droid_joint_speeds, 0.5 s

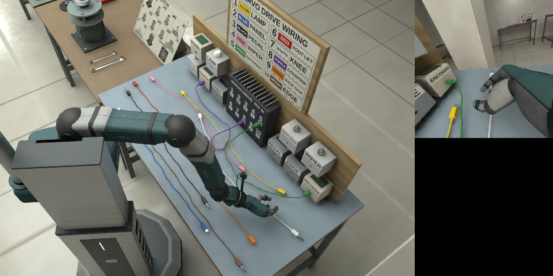R joints 103 76 88 -47 69, -55 -666 853, 41 -71 -57, -87 -48 -3, 14, tips 15 26 124, 15 67 126, 7 43 74. Torso joints 766. Base. Camera -685 -372 2158, 59 -4 -80, -6 -100 0

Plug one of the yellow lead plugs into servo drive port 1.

[-0.09, -0.30, 0.19, 0.17, -1.27, 0.85, 0.000, 0.000, 0.000, 0.000, 0.000, 0.000, 0.000, 0.000, 0.000, 0.000, 0.000, 0.000, 0.000]
